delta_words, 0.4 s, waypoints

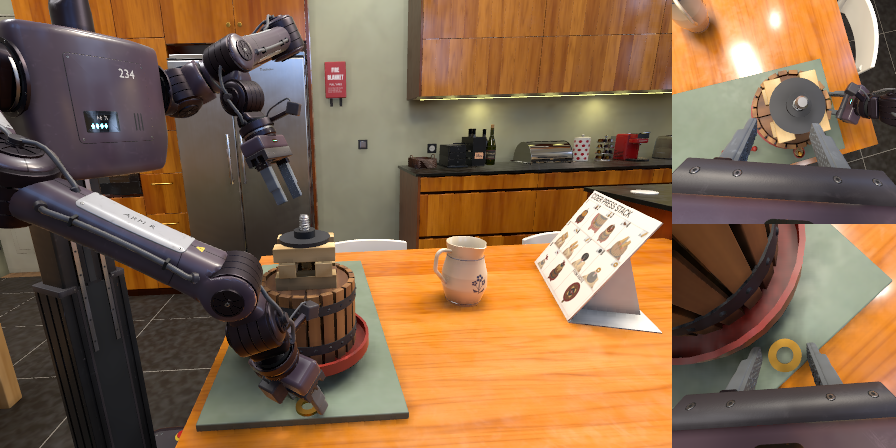R -65 450 531, 26 89 37, 82 0 -58, 54. L -100 126 723, 39 91 -13, -29 -1 -96, 64. Base. Camera 1265, -1 25 97, 100 3 0

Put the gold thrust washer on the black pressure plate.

R right 1 down 4 away 1 close 40 L left 23 down 35 away 45 tipaway 1 ccw 17 tipleft 5 B500500500
